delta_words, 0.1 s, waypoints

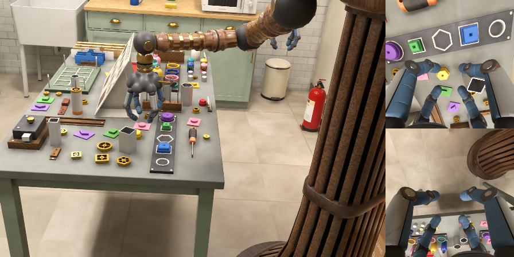R 449 565 1903, 0 100 0, -78 0 -62, 69, tips 0 -45 179, 44 0 179, 0 44 179, -44 0 179. L -138 746 1469, 1 100 -1, 55 -1 -83, 62, tips 0 41 179, 41 0 179, 0 -41 179, -41 0 178. Base. Camera 872, 3 48 88, 100 -6 0

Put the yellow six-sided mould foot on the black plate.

R right 0 tipaway 0 close 1t500500500i500500500m500501500r499500500 L left 37 down 54 away 35 tipaway 1 ccw 7 close 1t500500500i500500500m500501499r501500500
